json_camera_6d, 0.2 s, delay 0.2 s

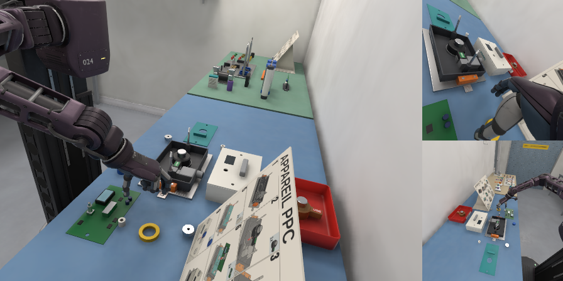R -152 116 605, -11 85 51, 95 -5 30, 71, tips 12 -3 104, 19 81 105, 5 81 105, -8 34 56, -18 33 50. Base. Camera 1358, 11 -86 -50
{"arm": {"position": [-0.152, 0.116, 0.605], "rotation": [-0.281, -0.522, 0.805, 0.953, -0.054, 0.298], "gripper": 0.071, "thumb": [0.012, -0.003, 0.104], "index": [0.019, 0.081, 0.105], "middle": [0.005, 0.081, 0.105], "ring": [-0.008, 0.034, 0.056], "little": [-0.018, 0.033, 0.050]}, "base": [0.000, 0.000, 0.000]}

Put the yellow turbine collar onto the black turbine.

{"arm": {"position": [-0.135, 0.160, 0.575], "rotation": [0.183, -0.483, 0.856, 0.977, 0.187, -0.103], "gripper": 0.072, "thumb": [0.012, -0.004, 0.105], "index": [0.019, 0.081, 0.105], "middle": [0.005, 0.081, 0.105], "ring": [-0.008, 0.034, 0.055], "little": [-0.017, 0.033, 0.050]}, "base": [0.000, 0.000, 0.000]}
